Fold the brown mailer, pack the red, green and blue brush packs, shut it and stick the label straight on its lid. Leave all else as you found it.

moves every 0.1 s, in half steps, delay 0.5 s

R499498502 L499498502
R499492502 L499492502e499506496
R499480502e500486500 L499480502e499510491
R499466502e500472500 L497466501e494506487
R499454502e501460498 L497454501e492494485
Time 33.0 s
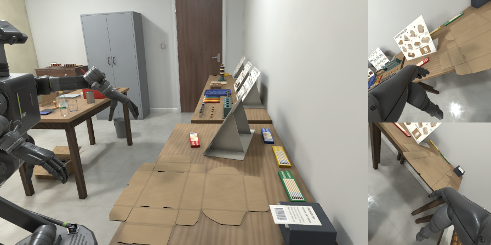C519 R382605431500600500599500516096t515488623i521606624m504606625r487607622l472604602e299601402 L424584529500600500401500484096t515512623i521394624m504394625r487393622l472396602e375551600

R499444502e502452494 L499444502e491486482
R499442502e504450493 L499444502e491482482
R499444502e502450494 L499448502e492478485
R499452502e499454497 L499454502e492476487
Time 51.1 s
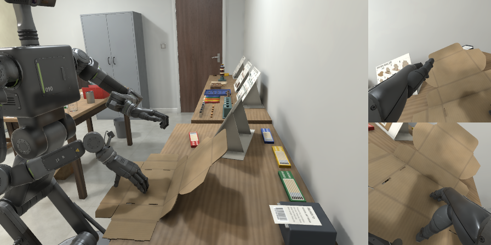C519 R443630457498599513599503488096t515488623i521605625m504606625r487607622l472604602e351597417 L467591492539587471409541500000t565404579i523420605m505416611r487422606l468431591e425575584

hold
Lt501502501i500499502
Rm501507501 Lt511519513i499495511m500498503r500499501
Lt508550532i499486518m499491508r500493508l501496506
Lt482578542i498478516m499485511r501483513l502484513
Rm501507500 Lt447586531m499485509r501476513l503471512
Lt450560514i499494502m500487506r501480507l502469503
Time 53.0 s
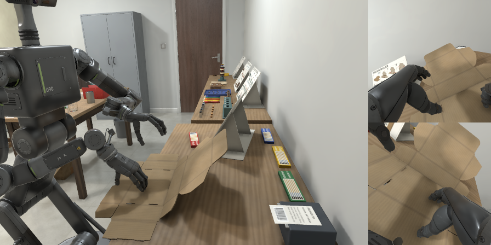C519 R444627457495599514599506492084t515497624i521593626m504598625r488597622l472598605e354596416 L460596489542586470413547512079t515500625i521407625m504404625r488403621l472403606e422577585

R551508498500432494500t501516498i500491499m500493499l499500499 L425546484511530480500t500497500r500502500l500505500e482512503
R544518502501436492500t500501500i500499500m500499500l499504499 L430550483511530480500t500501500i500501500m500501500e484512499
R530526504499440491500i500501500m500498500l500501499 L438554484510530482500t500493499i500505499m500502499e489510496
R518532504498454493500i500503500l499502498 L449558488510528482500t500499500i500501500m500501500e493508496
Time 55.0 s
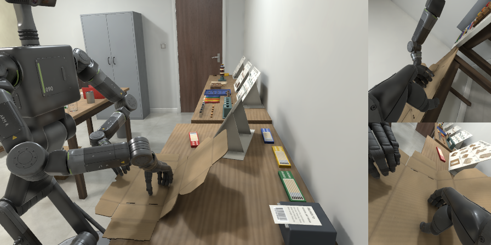C519 R467631455496600502542500591056t515511624i521582625m504581625r488583622l472585610e389578409 L431627476553577465457560568049t517488624i521423625m504423625r488423622l472421609e416582583

Rt499501501 L569498502496462539500r500498500
L561504501496474524500t500492500
L551510500498486512500t501491500e514490490
Rt498500500m501503501 L525510500501498504500t502493500i500502500m500501500r500504500l501505500
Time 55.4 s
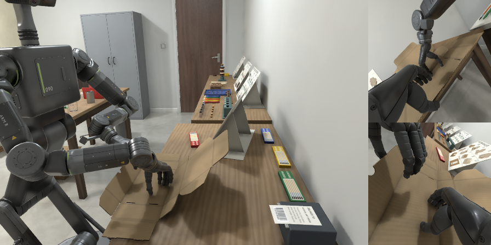C519 R467631454497600503542499591056t515511624i521582625m503582625r488583622l472585610e388578409 L442619476529595489418530548057t514492624i521420625m504420625r488420622l472418609e421583571

L485500501503506503500t502486500i500506500m500503500r500506500l501507500
L456506500508514502500t502478498i500511499m500506499l500505500
L451530496513524500500t503468494i499515498m500508498
L467550498t502476495i499510498
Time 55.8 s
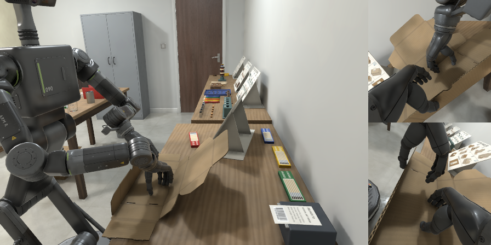C519 R467631454497600503542499591055t516512625i521582625m504582625r488583622l472585610e388579408 L454619476503600493403505524060t513493624i521417625m504418625r488417622l472415609e424582564

Rt497499499 L494550506497490501500t501495499i500499500m500499500r500498500l500498500
L513544513489470503500t499516503i501488502m500493502r500495500l500495500
L520540517487464502500t498521503i501485502m500492502r500494500l500494500e475518506
Rm501503502 L515532513489472501500t498516501
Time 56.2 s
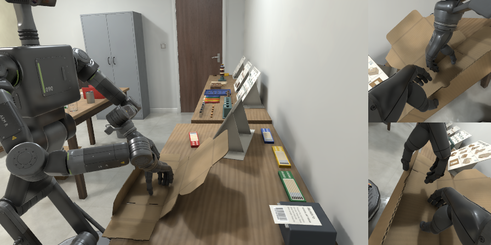C519 R467631454497600502542499591055t516512625i521582625m504582625r488583622l472585610e388578408 L453620476499600495404501527047t514484624i521423625m504421625r488422622l473421609e424582564

Rt497499501 L508518509496484501500t499509500
L504518508499494502500t499506500m499495501
Rt497498501 Lm499494502
Lt499500500m499493502
